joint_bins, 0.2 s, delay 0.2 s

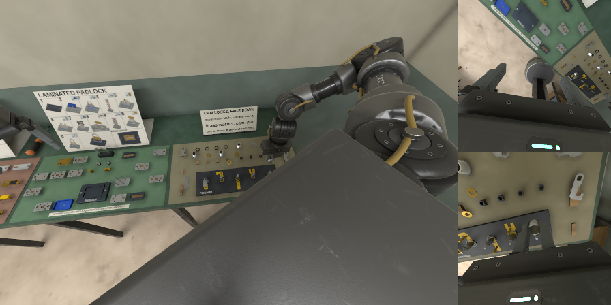R joints 77 69 -119 124 -56 -26 -13, 309 -419 88, 0 0 -100, -49 -87 0, 21. L joints 124 25 -121 96 -72 29 158, 549 228 407, 0 0 -100, 0 -100 0, 110. Torso joints 915. Head -36 58. Camera 106 -41 744, 43 -31 -85, -58 -81 0

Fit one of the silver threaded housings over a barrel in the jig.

127 125 122 134 131 120 134 0 128 128 128 129 128 128 128 255 128 128 128
